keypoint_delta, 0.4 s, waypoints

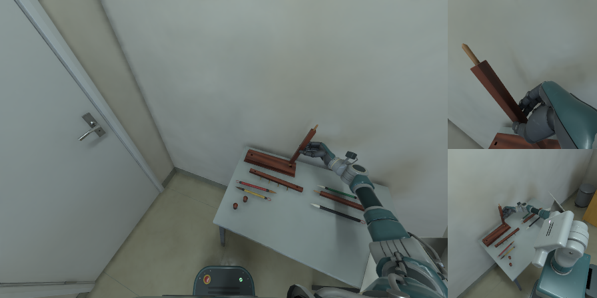R 387 560 487, -86 33 40, 38 -11 92, 15, tips 15 28 124, 21 59 126, 4 58 125, -13 54 121, -28 55 110. Base. Camera 745, 0 76 66, 100 0 0

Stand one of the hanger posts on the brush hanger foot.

R499495499511510515500513488t501513496i500492497m500495498r501500500l500500500 B500500500
